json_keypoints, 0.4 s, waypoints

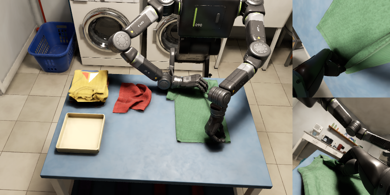R 307 6 32, 0 79 -61, 11 61 78, 0, tips 16 38 125, 22 52 126, 3 49 126, -12 47 122, -28 49 109. L 622 47 28, 18 66 -73, -26 75 61, 0, tips 17 -39 126, 24 -53 126, 6 -50 127, -13 -47 122, -27 -49 109. Base. Camera 1345 -282 1034, -69 -1 -73, -4 100 2
{"right": {"points": [307.6, -88.9, 105.3, 306.0, -0.3, 23.8, 308.1, 11.9, 39.5], "thumb": [15.5, 38.4, 124.7], "index": [21.8, 51.8, 126.1], "middle": [3.0, 48.8, 126.5], "ring": [-12.5, 46.8, 122.0], "little": [-28.0, 48.5, 109.5]}, "left": {"points": [600.6, -31.7, 115.5, 619.2, 54.8, 33.8, 624.3, 39.8, 21.5], "thumb": [17.0, -39.5, 125.5], "index": [24.0, -53.0, 126.5], "middle": [5.7, -50.2, 127.1], "ring": [-12.5, -47.0, 121.8], "little": [-27.2, -49.2, 109.3]}, "base": [0.0, 0.0, 0.000]}

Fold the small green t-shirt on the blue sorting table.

{"right": {"points": [307.3, -85.8, 117.0, 305.8, -1.8, 30.7, 307.9, 11.2, 45.7], "thumb": [18.1, 60.9, 113.2], "index": [19.8, 42.3, 120.6], "middle": [4.3, 49.3, 123.0], "ring": [-12.5, 54.3, 122.0], "little": [-29.0, 57.1, 110.0]}, "left": {"points": [601.3, -29.2, 125.7, 619.3, 50.5, 37.2, 624.3, 34.6, 26.2], "thumb": [16.5, -48.0, 120.5], "index": [21.5, -50.0, 124.5], "middle": [4.2, -52.2, 124.6], "ring": [-13.0, -57.0, 122.3], "little": [-28.7, -57.2, 110.3]}, "base": [-0.2, -0.1, 0.000]}
